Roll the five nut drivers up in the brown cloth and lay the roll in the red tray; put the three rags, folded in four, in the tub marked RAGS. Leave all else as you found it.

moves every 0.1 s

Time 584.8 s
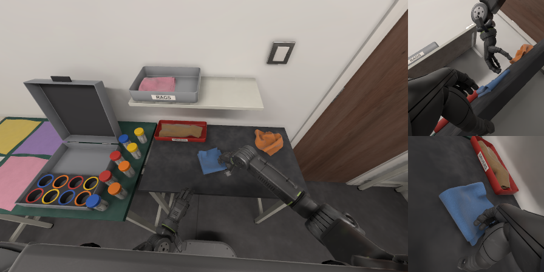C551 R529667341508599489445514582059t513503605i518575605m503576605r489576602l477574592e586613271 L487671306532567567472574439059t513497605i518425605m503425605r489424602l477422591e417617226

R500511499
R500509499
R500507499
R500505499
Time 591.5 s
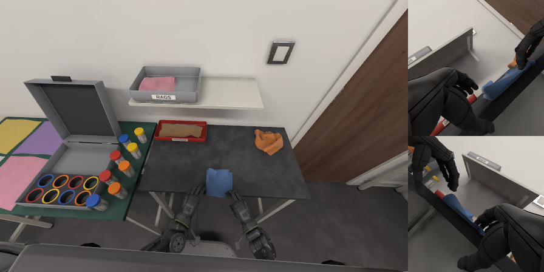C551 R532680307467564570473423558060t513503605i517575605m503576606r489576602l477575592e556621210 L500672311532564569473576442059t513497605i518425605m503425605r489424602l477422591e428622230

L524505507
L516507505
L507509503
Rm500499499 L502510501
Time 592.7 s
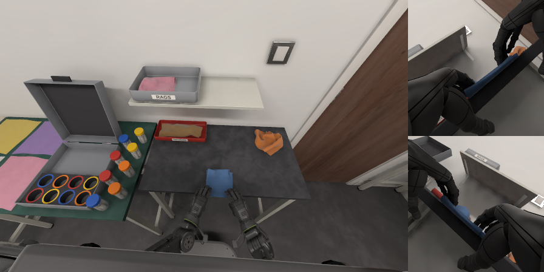C551 R531678309471564571476423559058t513503605i518574605m504575605r489576602l477576591e554621209 L506679313532564570473577442059t513497605i518424605m503424605r489424602l477422591e436625235

R497502503
R499504501m500501500
R500504500
R500503498 L500500497
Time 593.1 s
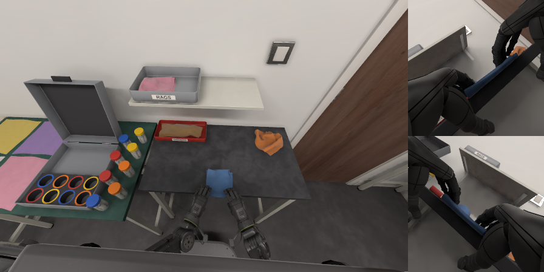C551 R530679310472564572478423560060t513503605i518576605m504576605r489576602l477576591e552621210 L506680313532564570473577442059t513497605i518424605m503424605r489424602l477422591e436625235

R500501496 L500500494
R500501495 L500500491
R500500494m500499500 L499500491
R500500495 L499501491
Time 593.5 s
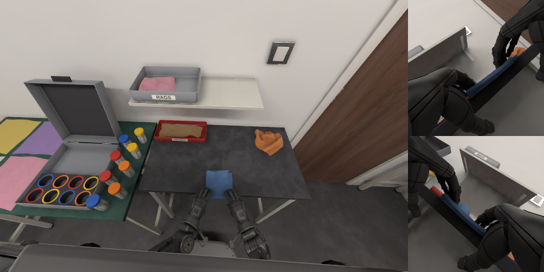C551 R530680308472564572478423560061t513503605i518576605m504577605r489576602l477576591e552621209 L506680311532564570473577442060t513497605i518424605m503424605r489424602l477422591e436625234

R499500495 L499501492
Rm500498501 L500500494
R500501498 L500500497
hold
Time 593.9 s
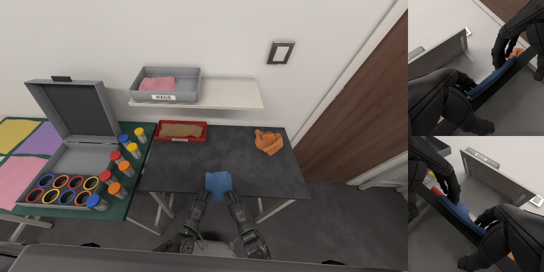C551 R530680307472564572477423560060t513503605i518576605m503577606r489576602l477576591e552621209 L506680308532564570473577442060t513497605i518424605m503424605r489424602l477422591e435624232

hold
R500500500m500497500
hold
Ri500499500
Rm500497499
L500501500
Rm500497499 Lm501501499
Rm500497500
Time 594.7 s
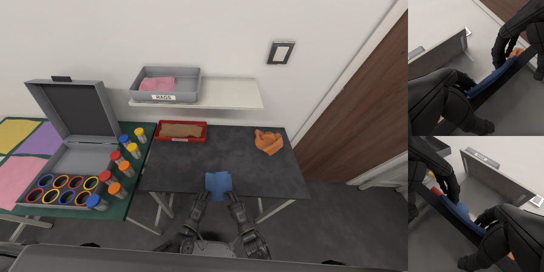C551 R530680307472564572477423560060t513503605i518576605m503576605r489576602l477576591e552621209 L506680308532564570473577442060t513497605i518424605m504424605r489424602l477422591e435624232

hold
Lm500501500
Li500501500
R500500500t500501500i500499500m500499500r500496500l500497500 L500499501t500499500r500504500l500504501
R499498501t500507500i500495500m500498500r500494500l500495500 L500498502t500495500i500503500m500502500r500506500l500506501
R499497502t500502500i500497500r500499500l500498500 L501497502t500499500i500502500m500503501r500501500l500501500
R499497503t500505500i500494500m500495500r500497500l499499499 L501497503t500497500i500505500m500505501r500504500l500503500
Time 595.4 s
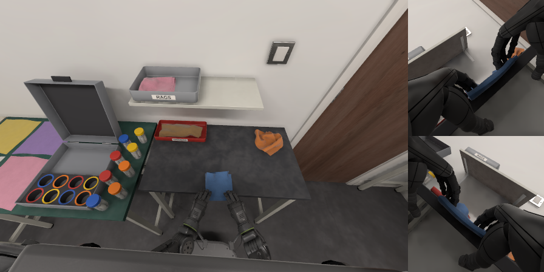C551 R529679307472564572478423560054t513507605i517573605m503575605r489572602l478570593e552621208 L506679309532564570473577442056t513494605i518426605m504425605r489428602l477427592e435624232

R499497503t500504500i500494500m500495500r500495500l499501499 L502496503t500497500i500505500m500505500r500505500l500505500
R499496503m500495500r500495500l499501499 L502496503i500505500m500505500r500505500
R499496503t500504500i500495500m500495500r500495500l499497498 L501496502t500492500i500505500m500505500r500505500l500505500
R499496503t500504500i500495500m500495500r500495500l499496498 L501497502t500492500i500505500m500505500r500505500l500504500
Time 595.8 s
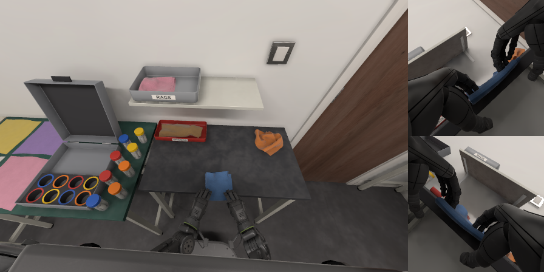C551 R529678308472564572477423560045t513511605i517567605m504569605r489567603l478568594e552621208 L506678310532564570473577442046t513491605i518431605m504431605r489433602l477432592e435624232

R499496502t500504500i500495500m500491500r500495500l499503499 L501497502t500490500i500505500m500505500r500505500l500505500
R499496502t500504500i500495500m500495500r500494500l500511499 L501496502t500496500i500505500m500505500r500505500l500505500
R499496502t500508500i500495500m500495500r500494500 L501496502t500496500i500509500m500505500r500505500l500505500
R499496502t500504500i500496500m500495500r500494500 L501496502t500496500i500505500m500505500r500505500l500505500
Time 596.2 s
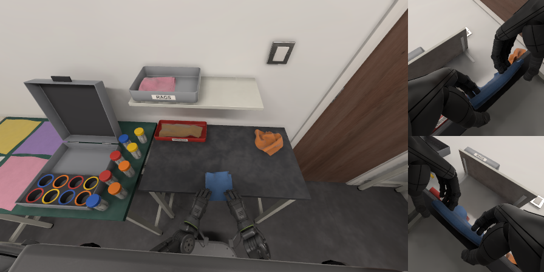C551 R529677309472564572477423560035t513515605i517562605m504563605r489561603l477573592e552620208 L507677311532564570472577442033t513483605i518437605m504437605r490438602l477438592e435624232

R499496502t500508500i500496500m500490500r500494500 L502496502t500495500i500505500m500506500r500505500l500505500
R499496502t500504500i500496500m500495500r500494500 L501496502t500495500i500506500m500505500r500505500l500505500e498500502
R499496502t500509500i500491500m500495500r500494500 L501496501t500495500m500509500r500506500l500505500
R499496502t500504500i500496500m500494500r500494500 L501496501t500495500i500506500m500505500r500506500l500505500
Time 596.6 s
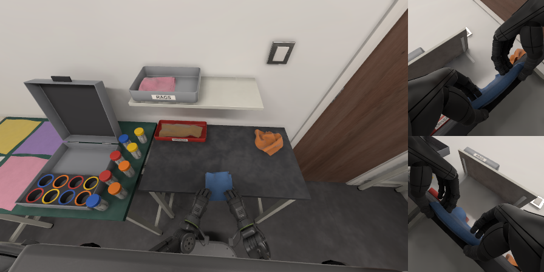C551 R528675310472564572477423560020t513523605i517555605m504555605r489553603l477576592e553620208 L507675311532564570472577442019t513477605i518445606m504445605r489445602l477444592e435624232

R499496502t500504500i500495500r500494499 L501496501t500494500i500506500m500505500r500506500l500505500
R499496501t500505500i500495500m500494500r500494499 L501496502t500494500i500506500m500506500r500506500l500505500
R499496501m500494500r500494500 L501496502t500494500i500506500r500506500l500505500
Rt500505500i500495500m500494500r500495500 L501498501t500494500i500506500m500506500r500506500l500505500
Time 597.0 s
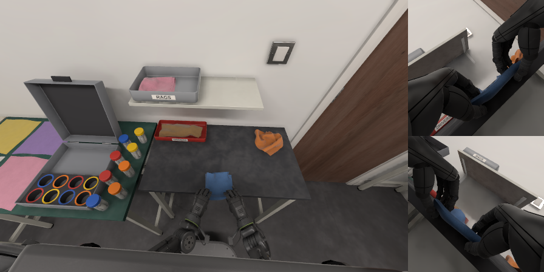C551 R528674311472564572477423560008t513528605i517550606m504549606r489546602l477576592e553620208 L508674312532564569473577442006t513471605i518451606m504452606r489453603l477451592e435624232

Rt500506499i500494499m500494499r500495500 Lt500494499i500507499m500506499r500506500l500505500
Rt500507499i500493500m500493499r500494500 Lt500493500i500507499m500506500r500506500l500505500
Rt499508499i500493499m500493499r500495500 Lt500492499i500508498m500507499r500506499l500505500
Rt499503499i500492498m500492499 Lt500497499i500505499m500508499l500505500
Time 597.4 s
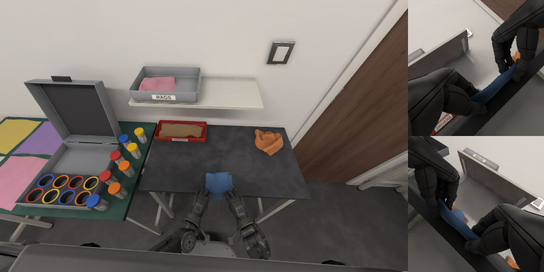C551 R528673311472564572477423560004t513529606i518547607m503545607r489541603l477576592e553620208 L508674312532564570473577442002t513469606i518454607m504454607r489460603l477457592e435624232

Rt500508498m500495498 Lt500488497i499507498m500505497
Rt501519494i499489496m501492496 Lt501479493i498511496m500507496
R500502500t502528489i498486494m501491494l500499500 L500501500t502470489i498515494m500509495
Rt502530487i498484493m501490494 Lt503470487i498516493m501510494
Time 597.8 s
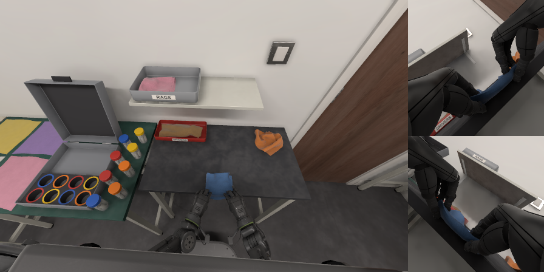C551 R528673311472564572478423559003t513528606i519543606m503544607r489540603l477575592e553620208 L508674312532564570473577442000t512468606i517455606m503455607r489462602l477460592e435624232

hold
Ri495487494m502490495l500499500
Ri497485493l500498500 Lm500511495
hold
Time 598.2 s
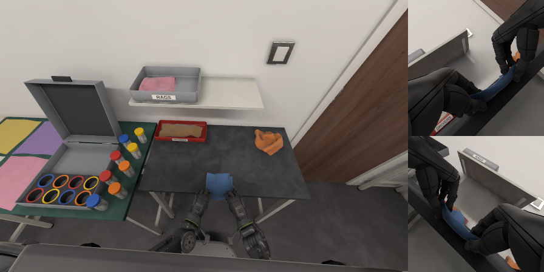C551 R528673311472564572477423559002t513530606i517544606m504544607r489540603l477573592e553620208 L508674312532564570473577442000t515466606i521454607m504454607r489462602l477460592e435624232

Rt502528488
Ri500483493l500499500
Rl500498500
hold
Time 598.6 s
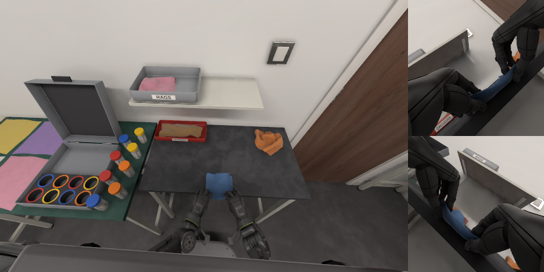C551 R528673311472564572477423559002t514530606i517544606m505544607r489540603l477571592e553620208 L508674312532564570473577442000t515466606i521454607m502455607r489462602l477460592e435624232

Le509500489
Rl500499500 L500501500e518499480
Rl500498500 Le524498476
Le525497477
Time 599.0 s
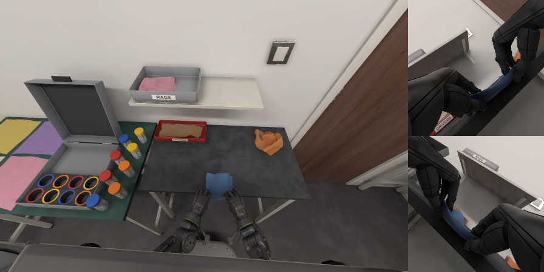C551 R528673311472564572477423559002t514530606i517544606m505544607r489540603l477569592e553620208 L508673312533564570473577442000t515466606i521454607m502455607r489462602l477460592e440624227

Le525497480
Rl500498500 Le525497482
R500498501 L500499500499500500500e522496484
R501489502498499500500 L500490502498501500500e512496486
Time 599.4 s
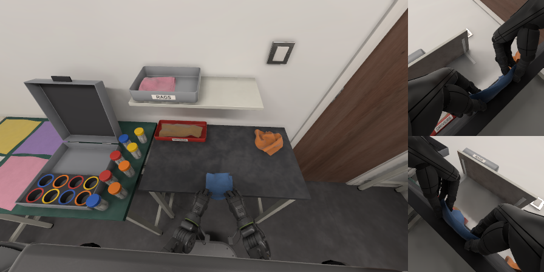C551 R528673311472564572477423560002t514530606i517544606m505544607r489540603l477567592e553620208 L508673312533564569473577442000t515466606i522454607m502455607r489462602l477460592e448623220

R501480504497499500500l500498500 L501481504497502500500
R501475505497499500500 L501474506497502500500
R501472507497499500500 L501471507497503500500
R501471509496500500500l500498500 L500470508496503500500
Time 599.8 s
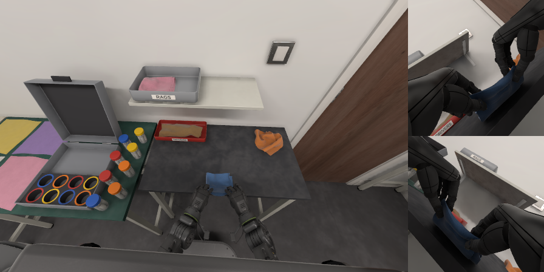C551 R528664313472567569476426563002t514530606i517544606m505544607r489539602l477565592e559619205 L508664314535567566470574440000t516466606i522454607m502456607r489462602l477460592e448621216

R502470510495501500500 L500471510495504501500
R501469512495502500500 L501470513495504501500
R501469513495502501500l500498500 L501469514495504500500
R501468514495502501500 L501469514495504500500
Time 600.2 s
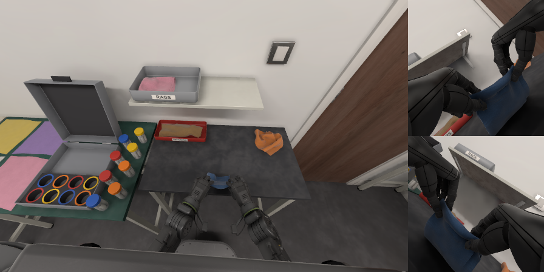C551 R529653317473571565478430568002t514530606i517544606m505544607r489539602l476563592e569618206 L509653318537572559467570436000t516466606i522454607m502456607r489462602l477460592e446622217

R501468514495502501500 L501469515495504500500
R500467515496501501500l500498500 L500468516495504501500
R499467516496501502500 L498467516496503501500
R498467517495501502500 L497466517496503501500
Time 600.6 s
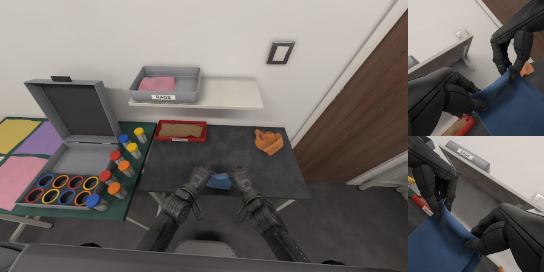C551 R529641323473575561481434573002t514530606i517544606m505544607r489539602l476561592e581618214 L509642324539575553463565434000t516466606i522454607m502456607r489462602l477460592e444623221

R496467517495501502500l501498500 L496466518496503501500
R495466517495501502500e523499538 L495465518495503500500e489506530
R494465517495501502500 L493465517495503500500e481505537
R493465516495501502500l500499500 L492465517496503501500e475503542
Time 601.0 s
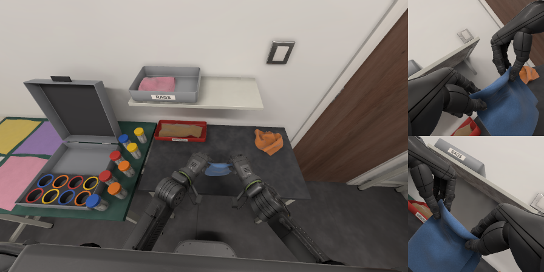C551 R527629329472578556484438577002t513530606i517544606m505544607r489539602l477559592e590618227 L507630330540579547460561431000t516466606i522454607m502456607r489462602l477460592e441625231

R492464515495501501500 L492465516496503501500e479501542
R492463514496500501500 L491464515497503500500
R492463513497499502500l500499500 L490463513497503500500
R491462512498498502500 L490462512498502500500
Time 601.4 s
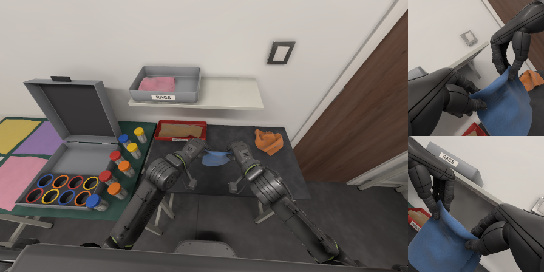C551 R524617334470580552485442580002t513530606i517544606m505544607r489539602l477559592e592618240 L504617335541581542457558430000t516466606i522454607m502456606r489462602l477460592e435625245

R489461511498498502500 L489461511498502500500
R488461511498498502500l500499500 L488460511498502499500
R487460511498498502500 L486460511497502499500
R486461511498498502500l500499500 L485461511497502500500
